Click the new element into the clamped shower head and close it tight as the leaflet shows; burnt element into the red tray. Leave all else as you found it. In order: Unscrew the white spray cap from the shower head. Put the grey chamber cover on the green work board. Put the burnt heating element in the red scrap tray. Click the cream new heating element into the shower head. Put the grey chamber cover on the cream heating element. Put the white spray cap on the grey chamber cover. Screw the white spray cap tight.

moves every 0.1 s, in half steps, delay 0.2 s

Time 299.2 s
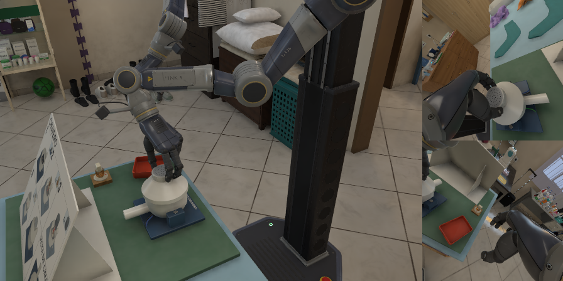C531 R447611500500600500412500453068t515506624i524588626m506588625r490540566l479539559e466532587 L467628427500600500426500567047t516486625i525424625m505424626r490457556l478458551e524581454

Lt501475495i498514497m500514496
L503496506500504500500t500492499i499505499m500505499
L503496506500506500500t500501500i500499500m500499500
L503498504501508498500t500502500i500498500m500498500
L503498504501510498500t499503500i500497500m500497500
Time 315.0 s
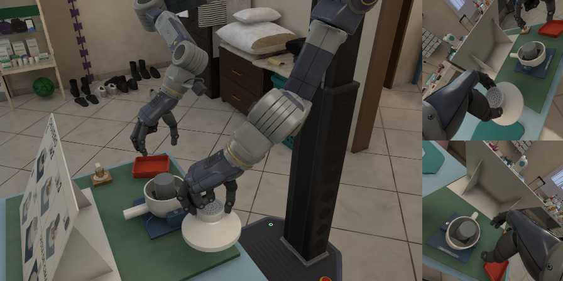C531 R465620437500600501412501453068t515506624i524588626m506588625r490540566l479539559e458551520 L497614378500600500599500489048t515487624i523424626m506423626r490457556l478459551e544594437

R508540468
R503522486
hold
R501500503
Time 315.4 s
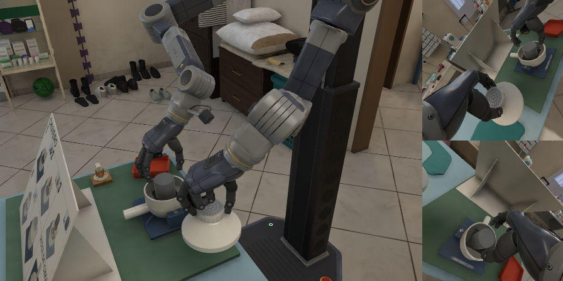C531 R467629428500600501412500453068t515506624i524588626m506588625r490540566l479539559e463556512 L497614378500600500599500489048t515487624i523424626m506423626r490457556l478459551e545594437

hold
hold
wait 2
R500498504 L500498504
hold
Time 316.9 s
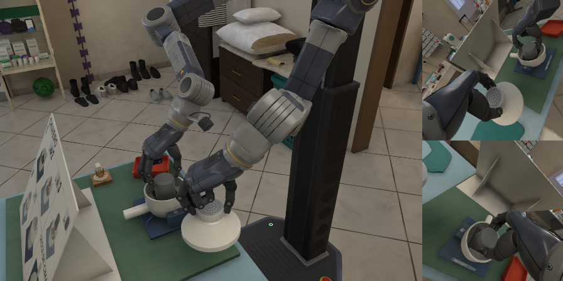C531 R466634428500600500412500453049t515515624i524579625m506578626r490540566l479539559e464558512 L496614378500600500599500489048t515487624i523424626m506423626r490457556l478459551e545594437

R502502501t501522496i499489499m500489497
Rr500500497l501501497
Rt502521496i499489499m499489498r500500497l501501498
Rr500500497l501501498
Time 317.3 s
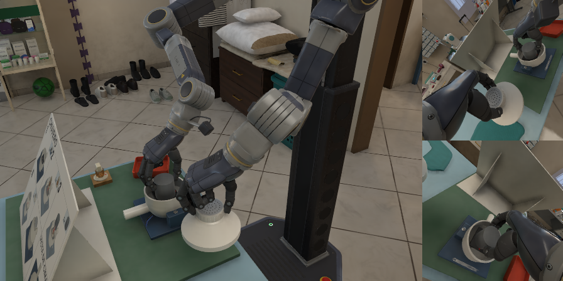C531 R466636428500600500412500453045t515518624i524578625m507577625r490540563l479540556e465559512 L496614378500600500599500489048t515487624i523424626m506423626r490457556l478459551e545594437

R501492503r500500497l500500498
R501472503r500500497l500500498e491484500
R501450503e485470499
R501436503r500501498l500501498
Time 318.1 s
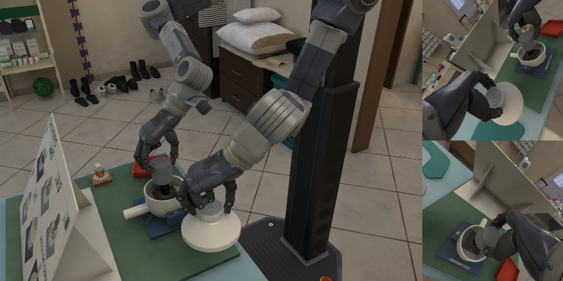C531 R464621431500600500412500453045t515517624i523577625m506577625r491541558l478541552e460552516 L496614378500600500599500489048t515487624i523424626m506423626r490457556l478459551e545594437

R437508575e480494580
R438516574r500501499e487498577
R447530567e495506565
R462556550e506524544
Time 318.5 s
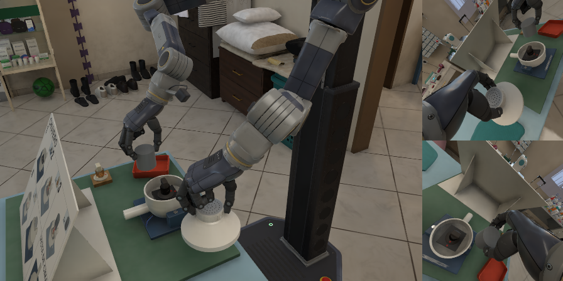C531 R450623446500600500412500453045t515517624i523577625m506577625r490542557l478542551e455550533 L496614379500600500599500489048t515487624i523424626m506423626r490457556l478459551e545594437

R477580531e513536518
R491588513e518542496 L502498501
R498582504e519540485
R502564501
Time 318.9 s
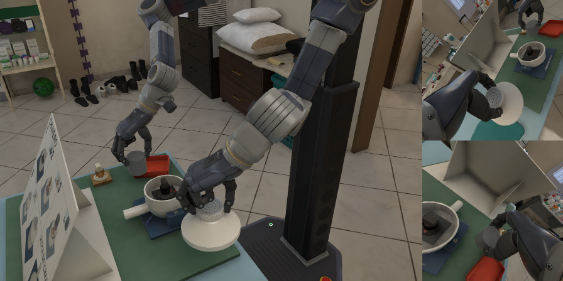C531 R444639453500600500412500453045t515517624i523577625m506577625r490542556l478542551e457557539 L496614379500600500599500489048t515487624i523424626m506423626r490457556l478459551e544594437

R504544502
R504528502
R502518501
R502508501
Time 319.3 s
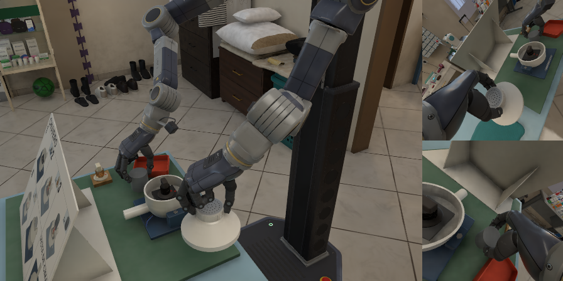C531 R444650453500600500412500453045t515517624i523577625m506577625r490542556l478542551e460563537 L496614378500600500599500489048t515487624i523424626m506423626r490457556l478459551e545594437

R502500501
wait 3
R502498501t500518497i500491499m501492498
Rt500508499i500496499m500496499
Rt500499500i500501500m500501500
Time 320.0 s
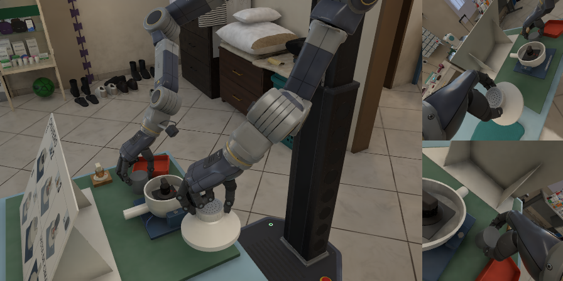C531 R444651453500600500412500453045t515517624i523577625m506576625r490542556l478542551e461564537 L496614379500600500599500489048t515487624i523424626m506423626r490457556l478459551e545594437

R502494501t500498500i499502500m499502500 Lt500475495m501514496
R502474501t500497500i500503500m500503500
R501450503t500497500i500504500m500504500e485472508
R502426501t500493500i500507500m500507500r500500503l501498502e477458508
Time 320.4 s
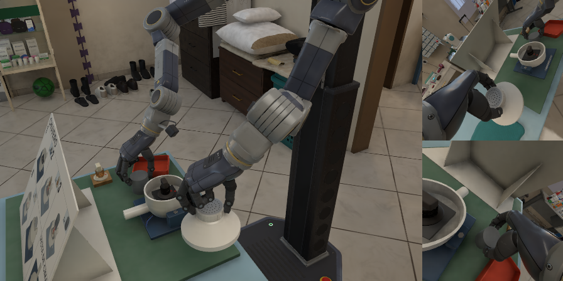C531 R444650453500600500412500453049t515515624i523579625m506578625r490542556l478542551e460563537 L496614378500600500599500489048t514487624i523424626m506423626r490457556l478459551e545594437

R506412497i500505500r500499504l500499503e478454507
R521416477m500504500r500497505l501498505e484464487
R539432457r500499505l500499503e492476460 Lt503475496
R554462440m501500500r500500504e503494434
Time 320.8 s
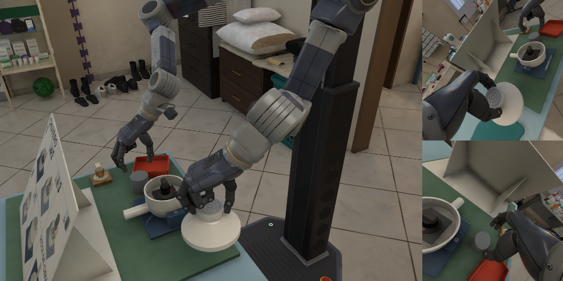C531 R445633452500600500412500453062t514509624i523586625m506585625r490541559l478541553e456554538 L496614379500600500599500489048t513487624i523424626m507423626r490457556l478459551e545594437

R564488430500502500500r500501503l500500502e515506420
R567502429r500500502e524512413
R561504433500502500500r500500502e527512419 Lt502473495
R548504448500502500500l500500502e525508436
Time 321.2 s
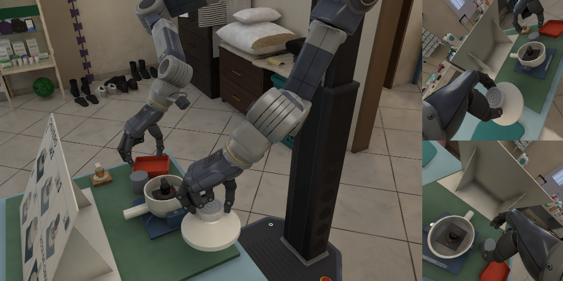C531 R457627438500600500411500454064t514508624i523586625m506586625r490541564l478540557e459554522 L496614378500600500599500489048t514487624i523424626m507423626r490457556l478459551e545594437

R534500466
R517500484
R505500498l501499501
hold
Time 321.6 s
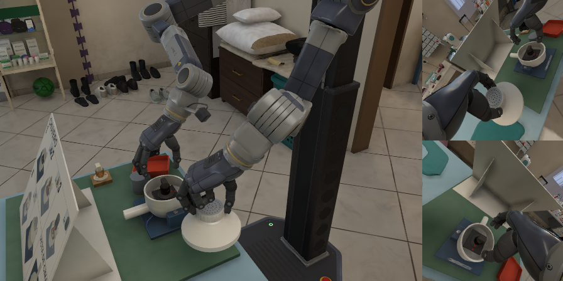C531 R466627428500600500411500454064t515508624i523586625m507586625r490541566l478540559e463555512 L496614378500600500599500489048t514487624i523424626m507423626r490457556l478459551e544594437

hold
R501506503t501504500i500495500m500496500
R501512503t501505500m500495500
R501512503t500505500i500495500m500495500
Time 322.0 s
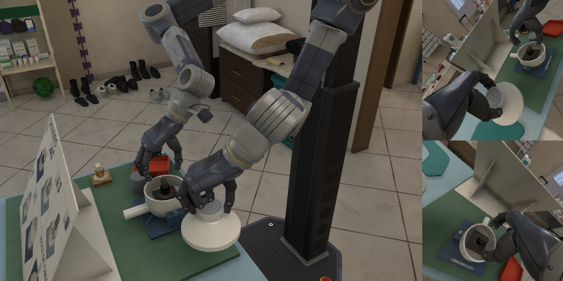C531 R466628428500600500411500454063t515508624i523586625m507586625r490541566l479539560e463556512 L496614378500600500599500489048t514487624i523424626m507423626r490457556l478459551e544594437

R501512503t500505500i500495500m500495500
R501512503t500504500i500495500m500495500
R502510501t500504500i500495500m500495500
R502510501t500504500i500495500m500495500
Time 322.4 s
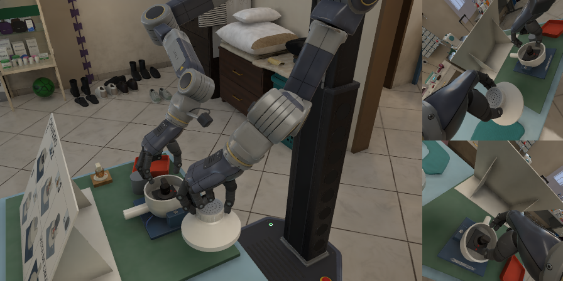C531 R466631428500600500411500454050t515514624i523579625m507579625r490541566l479539560e464557512 L496614378500600500599500489048t514487624i523424626m507423626r490457556l478459551e544594437

R501510503t500504500i500495500m500495500
R501508503t500504500i500495500m500495500 Lt503473495m499514496
R501506503t500504500i500496500m500495500
R501506503t500504500i500496500m500495500
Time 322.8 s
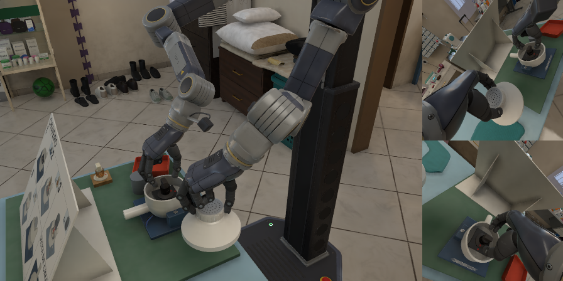C531 R466633428500600500411500454039t515518624i523572625m506573625r490541566l479539560e465559511 L496614378500600500599500489048t514487624i523424626m507423626r490457556l478459551e544594437

R501506503t500504500i500496500m500495500
R501504503t500504500i500496500m500495500
R501502503t500505500i500495500m500495500
Rt500505500i500495500m500495500
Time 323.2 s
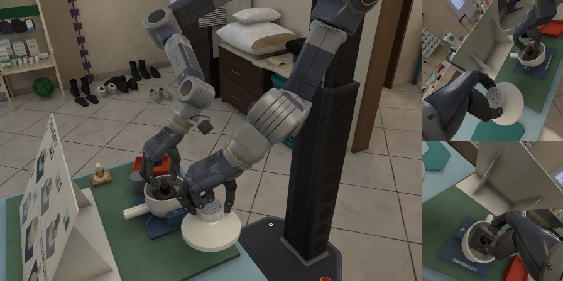C531 R466635428500600500411500454029t515523624i523567625m506566625r490541566l479539560e465559511 L496614378500600500599500489048t515487625i523424626m506423626r490457556l478459551e544594437

Rt500505500i500495500m500495500
Rt500505500i500495500m500495500
Rt500505500i500495500m500495500
Rt500505500i500495500m500499500
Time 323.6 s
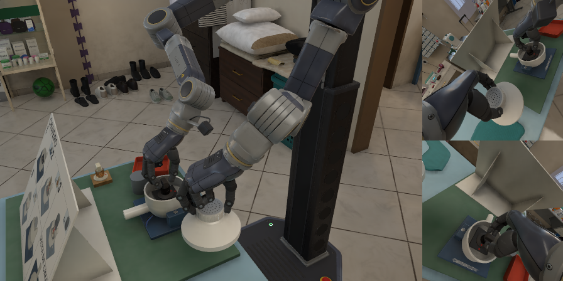C531 R466635428500600500411500454017t515529624i523561625m506560625r490541566l479539560e465560511 L496614378500600500599500489048t515487625i523424626m506423626r490457556l478459551e544594437

Rt499505500i500499500
R503490504t500501499i500499499m500498499
R503480504t501508497i499495498m499493497r500500499l500500499
R502468501t502516494i498489496m499489495r500500497l500500497e492482498
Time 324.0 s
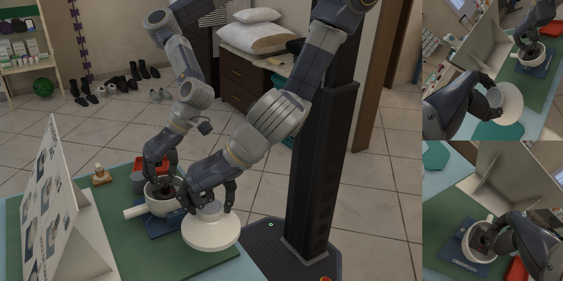C531 R466635428500600500411500454011t515533625i524559626m507559626r490541566l479539560e465559512 L496614378500600500599500489048t515487625i523424626m506423626r490457556l478459551e544594437

R502456505t502521492i498487495m499487494l501500497e487476502
R493450526t501515494i499492497m500493496r500500497e479476523
R484452548m500496498r500500497l501501497e471478546
R481470553t499494504i501500502m500501504r500500503l500500503
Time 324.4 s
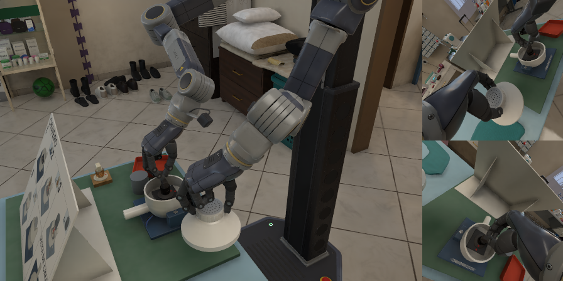C531 R466627429500600500411500454000t516544621i523552623m506550622r490540563l479539557e462555514 L496614378500600500599500489048t515487625i523424626m506423626r490457556l478459551e545594437

R489490533t499495504
Rt499497503i500498501
Rt499503501l500500501
Rt500507498i499497499m500496498
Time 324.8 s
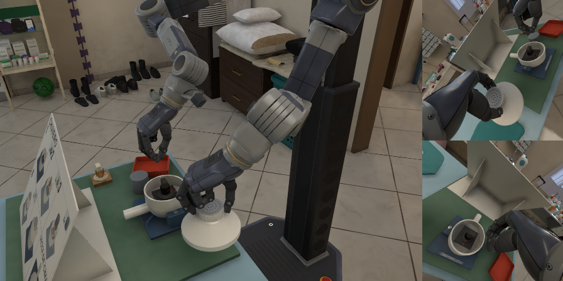C531 R463622437500600500411500454000t516540624i524552625m506551625r490540565l479539559e458553521 L496614379500600500599500489048t515487625i523424626m506423626r490457556l478459551e544594437

R506502492t500503498i499500499m500500498
R509504482t500492499i501510501m500509500
R512508473t500484500i501515501m500515500
R512510468t500483501i500517500m500518501
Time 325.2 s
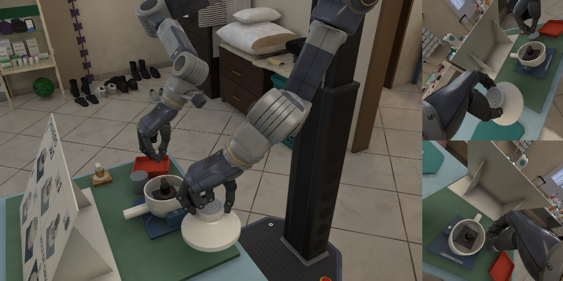C531 R464623435500600500411500454000t515541624i523552625m506551625r490540566l479539560e459554519 L496614378500600500599500489048t515487625i523424626m506423626r490457556l478459551e544594437

R511514474
R510520481
R506522489t500498500
R504522497e508506489
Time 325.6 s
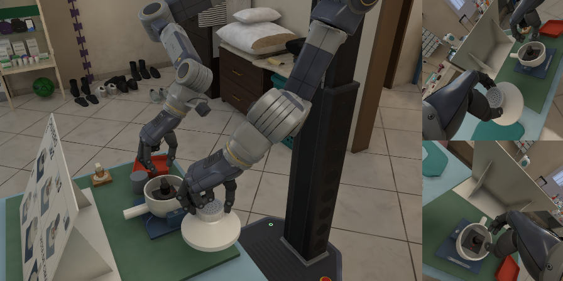C531 R466626429500600500411500454030t515525625i524569625m506570625r490540566l479539560e463556512 L496614378500600500599500489048t515487625i523424626m506423626r490457556l478459551e544594437

R502516501
hold
hold
R501510503t500502500i500499500m500498500 Lt501473495
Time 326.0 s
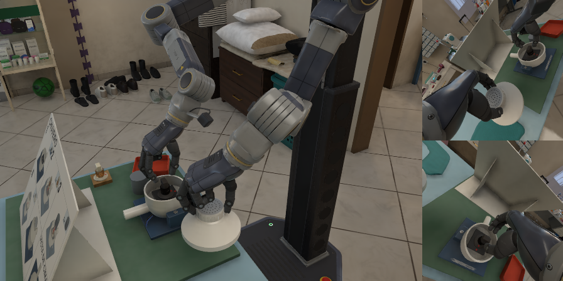C531 R467630428500600500411500455032t515524624i524570625m506570626r490540566l479539560e464557511 L496614378500600500599500489048t515487625i523424626m506423626r490457556l478459551e545594437

R501520503t500506500i500496500m500495500
R501522503m500495500
R501518503t500505500i500496500m500495500
R501512503t500504500i500496500m500495500
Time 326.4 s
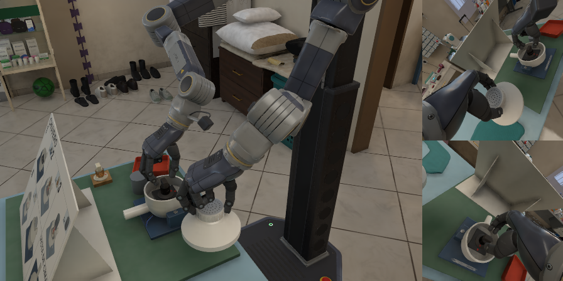C531 R467633428500600500411500454026t515527624i524568625m506567626r490540566l479539560e465559511 L496614378500600500599500489048t515487624i523424626m506423626r490457556l478459551e545594437

R501504503t500504500i500496500m500495500
Rt500504500i500496500m500494500
Rt499504500i500496500m500494500
Rt499505500i500496500m500494500
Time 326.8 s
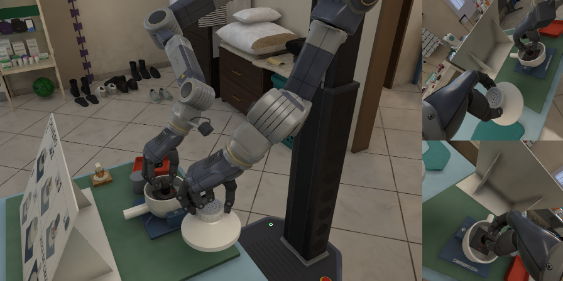C531 R466636428500600500411500454015t516532625i524563625m506561626r490540566l479539560e465560511 L496614378500600500599500489048t514487624i523424626m506423626r490457556l478459551e545594437

Rt499500500i500495500m500500499
Ri500495500
Rt500504499i500499500m500497499
Rt502518494i499494497m500490496r500500499l500500499
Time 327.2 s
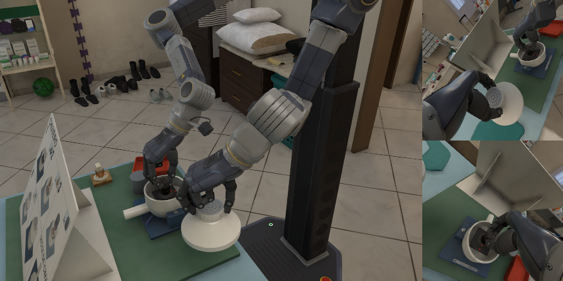C531 R466635427500600500411500454011t515533625i524559626m506559626r490540566l479539560e465560511 L496614378500600500599500489048t514487624i523424626m506423626r490457556l478459551e545594437

Rt504531487i497488494m499484493r500500497l500500497
Rt505539480i496482492m498480489l501500497
Rr500500497
Rt505537481r500500497l501501497
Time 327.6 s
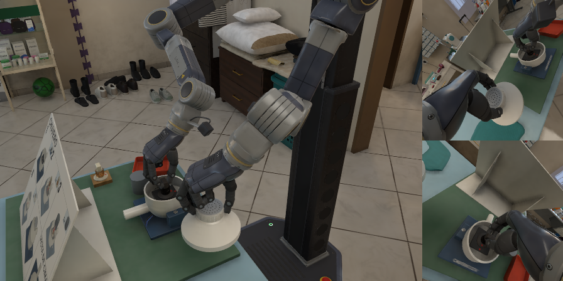C531 R467636428500600500411500454008t515536624i523558625m506558626r490540564l479539558e465560511 L496614378500600500599500489048t514487624i523424626m506423626r490457556l478459551e545594437

R501496503
R501494503m496480489r500500497l500500498
R501492503r500500497l500500498
R501490503
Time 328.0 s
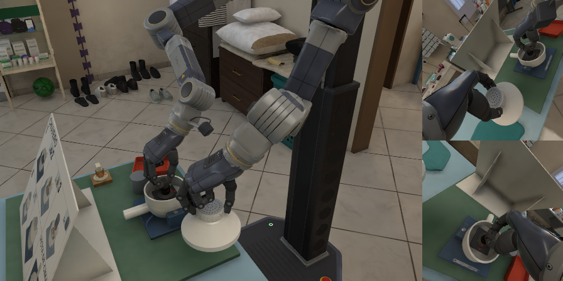C531 R466636428500600500411500454007t515536624i521558625m509558626r490540561l479540554e465560511 L496614378500600500599500489048t514487624i523424626m506423626r490457556l478459551e545594437

R501486503
R501490503r499501498l500501499
R501492503
R501488503
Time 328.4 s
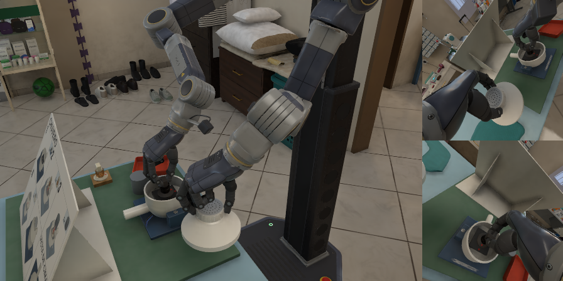C531 R467634428500600500411500454007t515536624i521558625m507557625r491540558l479540553e465559511 L496614378500600500599500489048t514487624i523424626m506423626r490457556l478459551e545594437

R502476501r500501499l500501499e493484496
R502464501
R501460503
R503464504t504536481r500502499
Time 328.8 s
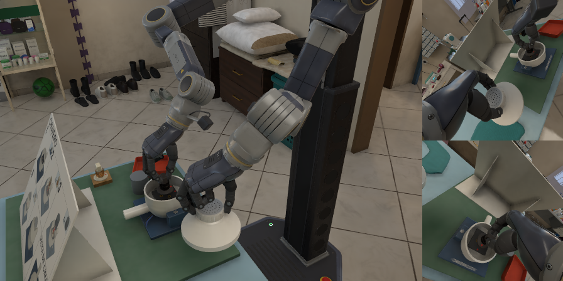C531 R466630427500600500411500454007t516536624i521558625m507557625r490541557l478541551e463556511 L496614378500600500599500489048t514487624i523424626m506423626r490457556l478459551e544594437

R503480504
R501494503
hold
hold
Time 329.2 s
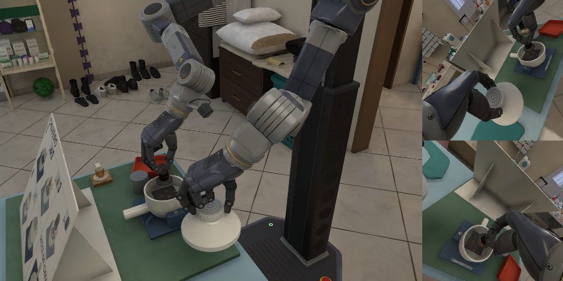C531 R467624428500600500411500454007t516536624i521558625m507557625r490543556l478541551e462555512 L496614378500600500599500489048t514487624i523424626m506423626r490457556l478459551e544594437

R494498524
R483498550t503536482m498480489e481496544
R475500573e474494566
R469498588e476496584
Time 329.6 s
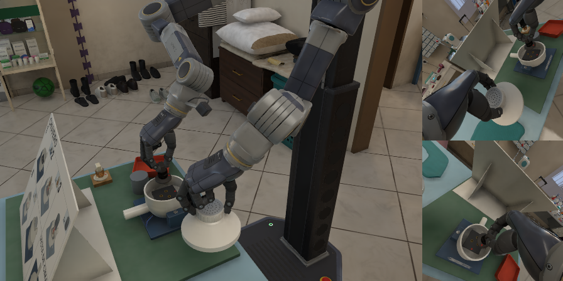C531 R465624432500600500411500454007t516536624i521558625m506557625r490543556l478541551e460554517 L496614378500600500599500489048t514487624i523424626m506423626r490457556l478459551e544594437

R468498594e480494593
R468500594500498500500e485490596
R468500594e491488597
R468500594t502536482i500482492m500482490e497482596
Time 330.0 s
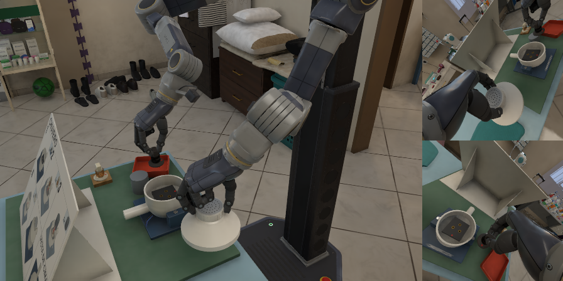C531 R457624452500600499411500454007t516536624i521559625m505556625r490543556l478541551e455553537 L496614379500600500599500489048t514487624i523424626m506423626r490457556l478459551e544594437

R467508591502498501500e504482590
R470522586e512490584
R479548566i497486494m497479487e517510557
R488570539e517526527
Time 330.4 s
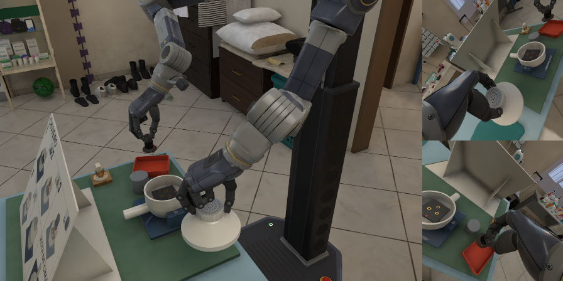C531 R449626472499600500412499453007t515536624i525557625m509558626r490543556l478541551e456550558 L496614379500600500599500489048t514487624i523424626m506423626r490457556l478459551e544594437

R495564518
R499544506
R502522501500500500500
hold
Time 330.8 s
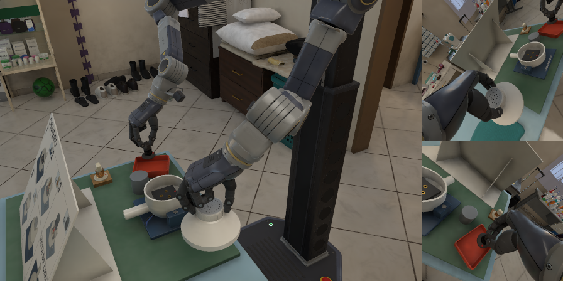C531 R447640477500600500412500453007t514536624i525557625m505557626r490543556l478541551e459556561 L496614379500600500599500489048t514487624i523424626m506423626r490457556l478459551e544594437

hold
R502498501
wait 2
R503498499
R504498497
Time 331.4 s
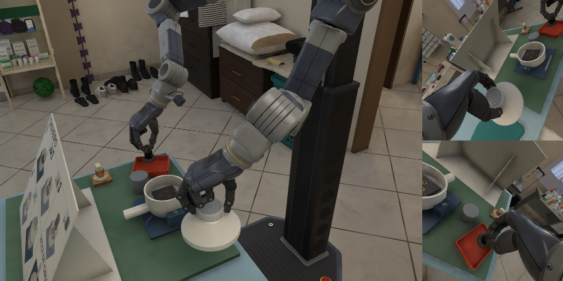C531 R447641477500600500412500453007t514536624i525557625m505557626r490543556l478541551e460556561 L496614379500600500599500489048t514487624i523424626m506423626r490457556l478459551e544594437

hold
hold
hold
R501518503
R502536501
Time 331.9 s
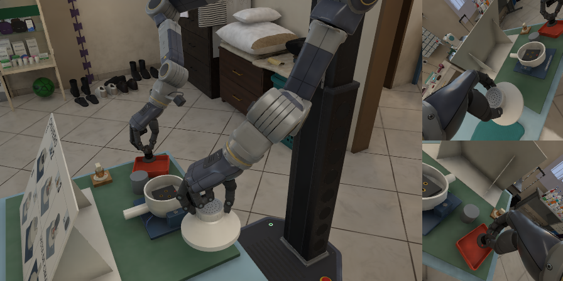C531 R447641477500600500412500453007t514536624i525557625m505557626r490543556l478541551e460557561 L496614379500600500599500489048t514487624i523424626m506423626r490457556l478459551e544594437

R502534501e506518489
R502522501e502510492
R502512501e501506494
hold
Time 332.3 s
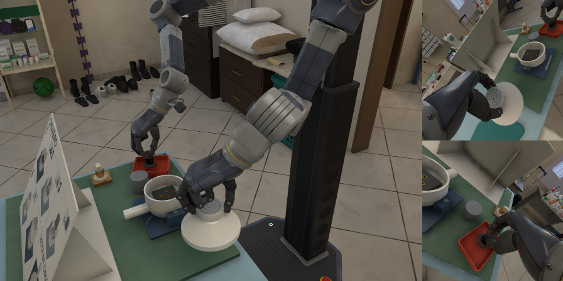C531 R447647477500600500412500453007t514536624i525557625m505557626r490543556l478541551e461560559 L496614379500600500599500489048t514487624i523424626m506423626r490457556l478459551e544594437

hold
Rt505536482
Rt503528488i497489496m500483491
R502496501t501510497i499496499m500494498
Rt499499500i500501500m498501500
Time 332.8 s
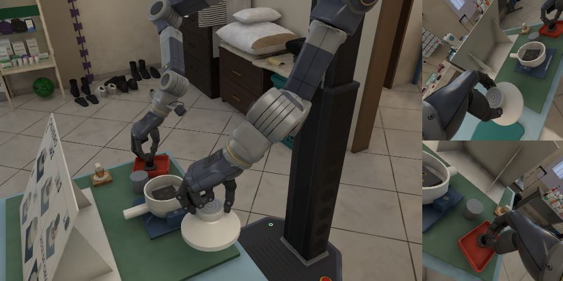C531 R447648477500600500412500453007t515536624i525557625m506557626r490543556l478541551e461560559 L496614379500600500599500489048t514487624i523424626m506423626r490457556l478459551e544594437

Rt499498500i500502500m496502500
Rt499498499i500503499m499503499
R502498501t500497500i500504500m499504500
R502494501t500489499i500512500m500511499r500498504l500500503
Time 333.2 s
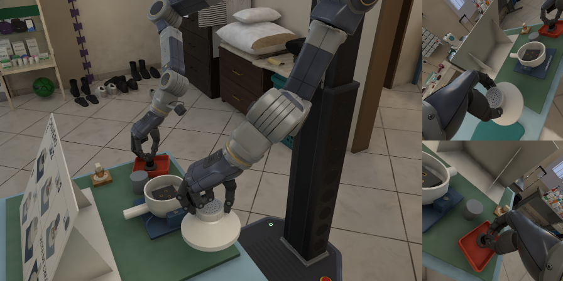C531 R447648477500600500412500453012t515533625i524559625m506560626r490543556l478541551e461560559 L496614379500600500599500489048t514487624i523424626m506423626r490457556l478459551e544594437

R502478501t500490500m500510500r500499503l500499503
R497460501r500498507l501498506
R482454495r500499504l500499503
R461460488r500500504l500500503e481464490
